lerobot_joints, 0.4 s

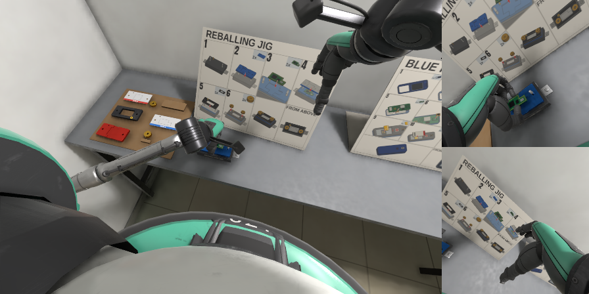R joints 67 45 -57 130 -131 102 -111, 418 -100 298, 0 0 -100, 100 0 0, 96, tips 15 -12 123, 21 106 124, 4 106 125, -13 107 122, -28 104 102. L joints 9 39 -43 124 4 -74 52, 382 118 42, 1 1 -100, -100 6 -1, 11, tips 18 -28 107, 17 -64 108, 7 -44 65, -10 -42 57, -22 -41 52. Torso joints 347. Base. Camera 81 18 567, 48 13 -87, 25 -97 -1
{"right_j1.pos": 67.5, "right_j2.pos": 45.0, "right_j3.pos": -57.3, "right_j4.pos": 130.5, "right_j5.pos": -131.3, "right_j6.pos": 101.6, "right_j7.pos": -111.5, "right_grip.pos": 100, "right_thumb_x.pos": 14.9, "right_thumb_y.pos": -12.0, "right_thumb_z.pos": 123.1, "right_index_x.pos": 21.1, "right_index_y.pos": 105.6, "right_index_z.pos": 124.2, "right_middle_x.pos": 3.9, "right_middle_y.pos": 106.3, "right_middle_z.pos": 125.3, "right_ring_x.pos": -12.5, "right_ring_y.pos": 106.7, "right_ring_z.pos": 121.6, "right_little_x.pos": -28.2, "right_little_y.pos": 104.3, "right_little_z.pos": 102.2, "left_j1.pos": 8.7, "left_j2.pos": 39.5, "left_j3.pos": -43.4, "left_j4.pos": 124.1, "left_j5.pos": 3.7, "left_j6.pos": -74.5, "left_j7.pos": 51.7, "left_grip.pos": 12, "left_thumb_x.pos": 17.8, "left_thumb_y.pos": -28.0, "left_thumb_z.pos": 107.0, "left_index_x.pos": 17.5, "left_index_y.pos": -63.9, "left_index_z.pos": 108.5, "left_middle_x.pos": 6.6, "left_middle_y.pos": -44.1, "left_middle_z.pos": 64.8, "left_ring_x.pos": -10.5, "left_ring_y.pos": -41.8, "left_ring_z.pos": 57.4, "left_little_x.pos": -21.6, "left_little_y.pos": -41.1, "left_little_z.pos": 52.4, "t1.pos": 346.6, "forward.pos": 0.0, "left.pos": 0.0, "turn_left.pos": 0.0}

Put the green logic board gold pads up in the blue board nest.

{"right_j1.pos": 67.5, "right_j2.pos": 45.0, "right_j3.pos": -57.3, "right_j4.pos": 130.4, "right_j5.pos": -131.3, "right_j6.pos": 101.6, "right_j7.pos": -111.5, "right_grip.pos": 100, "right_thumb_x.pos": 14.9, "right_thumb_y.pos": -12.0, "right_thumb_z.pos": 123.1, "right_index_x.pos": 21.1, "right_index_y.pos": 105.6, "right_index_z.pos": 124.3, "right_middle_x.pos": 3.9, "right_middle_y.pos": 106.3, "right_middle_z.pos": 125.3, "right_ring_x.pos": -12.6, "right_ring_y.pos": 106.7, "right_ring_z.pos": 121.6, "right_little_x.pos": -28.2, "right_little_y.pos": 104.3, "right_little_z.pos": 102.2, "left_j1.pos": 8.2, "left_j2.pos": 39.4, "left_j3.pos": -43.8, "left_j4.pos": 122.9, "left_j5.pos": 3.1, "left_j6.pos": -73.1, "left_j7.pos": 51.8, "left_grip.pos": 0, "left_thumb_x.pos": 17.3, "left_thumb_y.pos": -30.3, "left_thumb_z.pos": 104.9, "left_index_x.pos": 18.5, "left_index_y.pos": -58.2, "left_index_z.pos": 106.1, "left_middle_x.pos": 6.6, "left_middle_y.pos": -44.1, "left_middle_z.pos": 65.6, "left_ring_x.pos": -10.7, "left_ring_y.pos": -42.1, "left_ring_z.pos": 57.1, "left_little_x.pos": -20.7, "left_little_y.pos": -40.2, "left_little_z.pos": 53.2, "t1.pos": 346.6, "forward.pos": 0.0, "left.pos": 0.1, "turn_left.pos": 0.0}
